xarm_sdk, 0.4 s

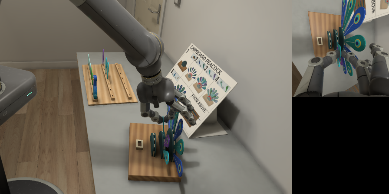R 636 120 195, 27 27 -92, 93 17 32, 0, tips 0 -12 175, 30 96 176, 0 9 178, -30 95 176. Base. Camera 672 -567 694, -12 84 -53, 97 21 11
arm.set_servo_cartesian([636.2, 120.4, 194.7, 161.0, -12.0, 104.3])
arm.set_gripper_position(0)
arm.move_thumb(0.0, -11.7, 175.1)
arm.move_index(30.3, 95.9, 176.2)
arm.move_middle(0.0, 9.2, 177.6)
arm.move_ring(-30.3, 94.6, 176.5)
base.move(0.0, 0.0, 0.0)

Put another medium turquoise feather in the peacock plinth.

arm.set_servo_cartesian([644.6, 123.2, 191.7, 152.4, -12.1, 104.4])
arm.move_thumb(0.0, -3.5, 171.1)
arm.move_index(30.3, 95.8, 176.3)
arm.move_middle(0.0, -4.3, 170.9)
arm.move_ring(-30.3, 94.5, 176.5)
